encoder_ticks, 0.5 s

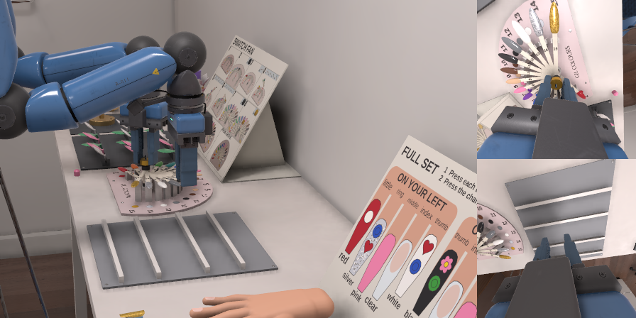R joints 3 1 111 0 -112 -3, 432 -235 123, 0 0 -100, 0 -100 0, 31. L joints -28 2 102 0 -104 -96, 403 44 74, 0 0 -100, -83 56 0, 24. Torso joints 761. Base. Camera 148 -1572 594, 26 92 -31, 96 -27 1
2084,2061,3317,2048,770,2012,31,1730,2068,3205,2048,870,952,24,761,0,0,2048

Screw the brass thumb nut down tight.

2084,2061,3316,2048,770,2011,31,1730,2068,3204,2047,870,267,0,761,0,0,2048
